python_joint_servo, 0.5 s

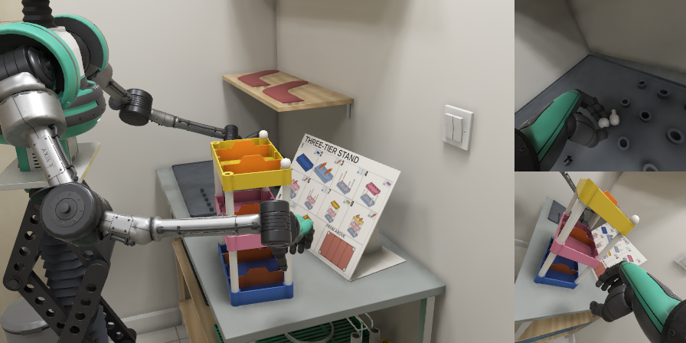R joints 20 39 -4 70 91 -81 -82, 481 -322 186, 11 28 -95, 35 89 31, 29, tips 15 25 124, 21 69 125, 4 69 125, -12 70 122, -28 72 109. L joints 27 39 -31 52 10 -52 96, 524 525 42, 23 -7 -97, -24 -97 1, 16, tips 15 -31 124, 24 -62 125, 6 -62 126, -10 -41 60, -21 -40 55. Torso joints 433. Base. Camera 321 -1188 694, 12 93 -34, 99 -14 -4
right.servo_j([0.347, 0.675, -0.061, 1.222, 1.597, -1.421, -1.427])
right.gripper.move(0.029)
right.move_thumb(0.015, 0.025, 0.124)
right.move_index(0.021, 0.069, 0.125)
right.move_middle(0.004, 0.069, 0.125)
right.move_ring(-0.012, 0.070, 0.122)
right.move_little(-0.028, 0.072, 0.109)
left.servo_j([0.476, 0.680, -0.533, 0.903, 0.173, -0.903, 1.675])
left.gripper.move(0.016)
left.move_thumb(0.015, -0.031, 0.124)
left.move_index(0.024, -0.062, 0.125)
left.move_middle(0.006, -0.062, 0.126)
left.move_ring(-0.010, -0.041, 0.060)
left.move_little(-0.021, -0.040, 0.055)
torso.move(0.433)
base.move(0.000, 0.000, 0.000)

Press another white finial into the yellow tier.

right.servo_j([0.346, 0.676, -0.060, 1.225, 1.597, -1.422, -1.425])
right.gripper.move(0.030)
right.move_index(0.021, 0.069, 0.126)
right.move_little(-0.027, 0.072, 0.109)
left.servo_j([0.374, 0.815, -0.521, 1.203, 0.256, -1.012, 1.652])
left.gripper.move(0.002)
left.move_thumb(0.016, -0.035, 0.123)
left.move_index(0.024, -0.060, 0.125)
left.move_middle(0.006, -0.058, 0.125)
left.move_little(-0.021, -0.040, 0.054)
torso.move(0.432)
